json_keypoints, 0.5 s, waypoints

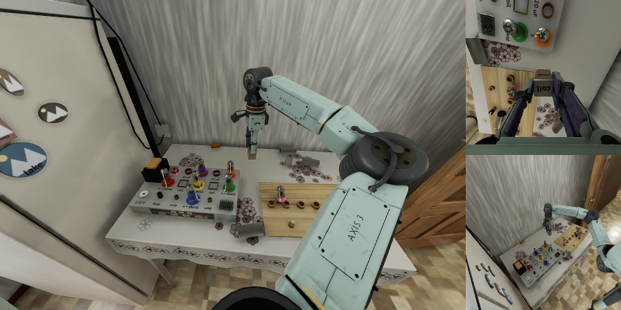R 746 132 209, 0 -1 -100, 90 43 0, 31. Base. Head 20 38. Camera 237 30 565, 74 27 -62, 34 -94 0
{"arm": {"points": [745.4, 133.3, 328.8, 722.9, 121.5, 208.8, 768.7, 143.4, 208.8]}, "base": [0.0, 0.0, 0.000], "head": [0.350, 0.663]}

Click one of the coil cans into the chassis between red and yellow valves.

{"arm": {"points": [654.0, 279.0, 345.1, 643.5, 260.5, 225.2, 664.1, 296.0, 225.0]}, "base": [0.0, 0.1, 0.000]}
